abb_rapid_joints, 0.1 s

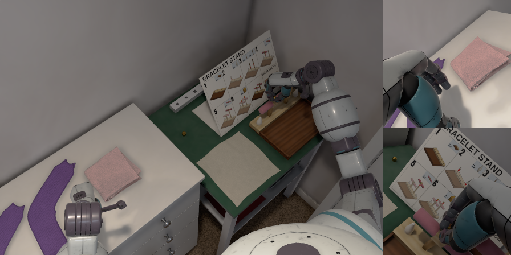R joints 32 43 13 86 60 -82 -36, 671 -588 165, 3 0 -100, 90 43 3, 2, tips 23 46 152, 30 65 153, 5 72 155. L joints 32 29 -8 134 26 -109 27, 559 242 265, -1 0 -100, -100 0 1, 60, tips 21 -18 153, 30 -98 154, 6 -98 154. Torso joints 539. Base. Camera 42 192 1364, 47 -28 -83, -51 -86 0
T_ROB_R: MoveAbsJ [31.6,42.5,13.0,86.0,60.2,-81.9,-35.7], vmax, fine, tool0;
T_ROB_R: g_MoveTo 1.7;
T_ROB_R: Set_thumb [22.6,46.3,152.3];
T_ROB_R: Set_index [30.0,64.9,152.9];
T_ROB_R: Set_middle [5.0,71.8,154.6];
T_ROB_L: MoveAbsJ [32.3,29.1,-7.8,134.2,26.1,-108.5,26.6], vmax, fine, tool0;
T_ROB_L: g_MoveTo 60.0;
T_ROB_L: Set_thumb [21.1,-17.6,153.0];
T_ROB_L: Set_index [29.7,-97.9,154.4];
T_ROB_L: Set_middle [6.0,-98.2,154.2];
Set_torso [539.4];
Set_base [0.0,0.0,0.0];

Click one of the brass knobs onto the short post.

T_ROB_R: MoveAbsJ [31.8,42.3,12.7,85.2,60.1,-81.6,-36.1], vmax, fine, tool0;
T_ROB_R: g_MoveTo 0.0;
T_ROB_R: Set_thumb [18.6,60.3,147.3];
T_ROB_R: Set_index [29.0,61.9,151.9];
T_ROB_R: Set_middle [7.0,59.8,148.6];
T_ROB_L: MoveAbsJ [32.7,29.0,-8.0,134.1,26.1,-108.7,26.7], vmax, fine, tool0;
T_ROB_L: g_MoveTo 60.1;
T_ROB_L: Set_thumb [20.9,-17.6,152.9];
T_ROB_L: Set_index [29.7,-98.0,154.4];
T_ROB_L: Set_middle [6.0,-98.1,154.0];
Set_base [0.1,-0.2,0.0];
